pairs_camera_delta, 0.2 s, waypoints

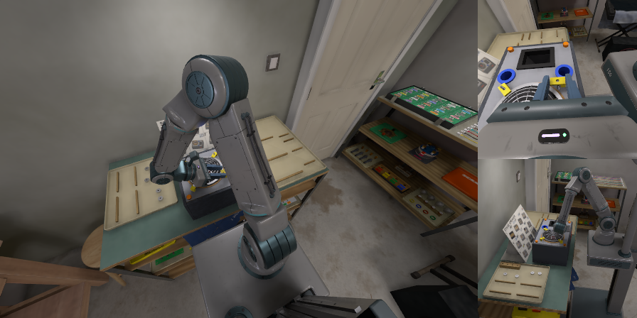R -73 52 655, 79 6 61, 40 70 -59, 31. Base. Camera 1599, 0 -64 -77

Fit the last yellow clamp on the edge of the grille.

position x=+1 y=+5 z=+5 rotation rx=+1.5 ry=-0.4 rz=+0.3 grip=-31 | base forward=+0 left=+0 turn_left=+0.0
